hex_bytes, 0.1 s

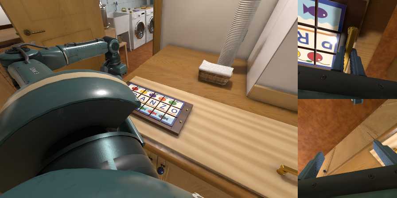R 371 147 -200, 0 100 0, -50 0 86, 110. L -164 403 576, 1 100 1, -86 0 51, 13. Base. Head 60 41. Camera 1371, 0 66 75, 100 0 0

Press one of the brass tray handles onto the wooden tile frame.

8008008008008008000007F47FD826800800800EFD800800800800800
